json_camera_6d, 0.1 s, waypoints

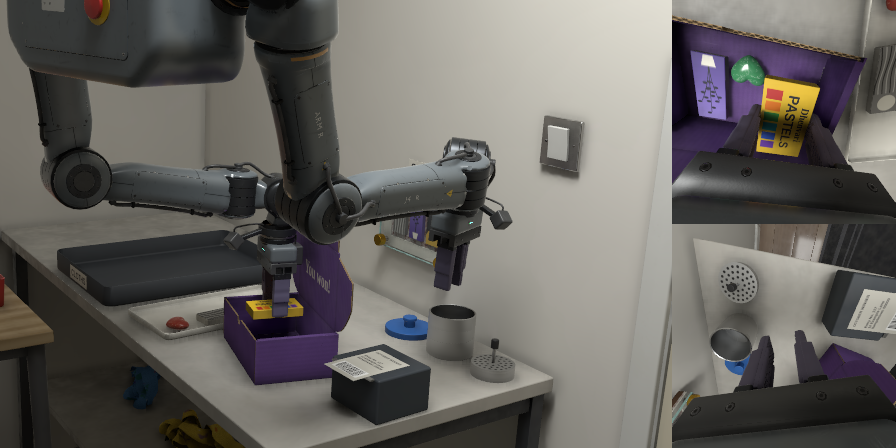R 191 94 1587, -10 95 29, -58 18 -80, 28. L -113 149 1728, -5 97 25, -34 -25 91, 55. Base. Camera 654, 5 -97 -25
{"right": {"position": [0.191, 0.094, 1.587], "rotation": [0.810, 0.249, -0.531, -0.577, 0.177, -0.797], "gripper": 0.028}, "left": {"position": [-0.113, 0.149, 1.728], "rotation": [-0.939, 0.038, -0.343, -0.341, -0.250, 0.906], "gripper": 0.055}, "base": [0.000, 0.000, 0.000]}

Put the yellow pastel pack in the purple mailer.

{"right": {"position": [0.191, 0.094, 1.587], "rotation": [0.810, 0.249, -0.531, -0.577, 0.177, -0.797], "gripper": 0.028}, "left": {"position": [-0.115, 0.181, 1.736], "rotation": [-0.939, 0.040, -0.341, -0.340, -0.250, 0.907], "gripper": 0.052}, "base": [0.000, 0.000, 0.000]}
